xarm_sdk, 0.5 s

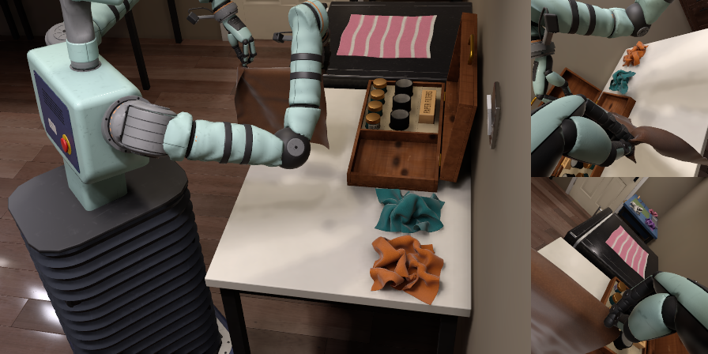R 556 -180 271, 0 0 -100, 84 55 0, 0, tips 12 47 99, 18 36 101, 3 47 106. L 435 -14 271, -1 0 -100, -27 96 0, 0, tips 11 -38 103, 18 -46 106, 4 -43 105. Base. Camera -298 -1332 1087, 39 68 -62, 82 -56 -10
right.set_servo_cartesian([556.5, -180.5, 271.3, -179.8, -0.2, 123.3])
right.set_gripper_position(0)
right.move_thumb(12.2, 46.7, 98.9)
right.move_index(17.8, 36.0, 100.7)
right.move_middle(3.3, 47.4, 106.2)
left.set_servo_cartesian([435.3, -14.0, 271.0, 179.7, -0.4, -164.3])
left.set_gripper_position(0)
left.move_thumb(11.3, -38.2, 103.2)
left.move_index(18.4, -45.6, 106.2)
left.move_middle(3.9, -43.1, 104.6)
base.move(0.0, 0.0, 0.0)

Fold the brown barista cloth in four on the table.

right.set_servo_cartesian([573.1, -191.4, 266.3, -179.9, 0.0, 129.1])
right.move_thumb(16.0, 60.1, 90.1)
right.move_index(15.9, 28.1, 96.1)
right.move_middle(4.0, 35.7, 99.7)
left.set_servo_cartesian([432.4, -36.5, 266.4, 180.1, -0.1, -157.8])
left.move_thumb(16.1, -64.3, 88.1)
left.move_index(16.1, -24.0, 94.6)
left.move_middle(4.2, -33.5, 99.3)
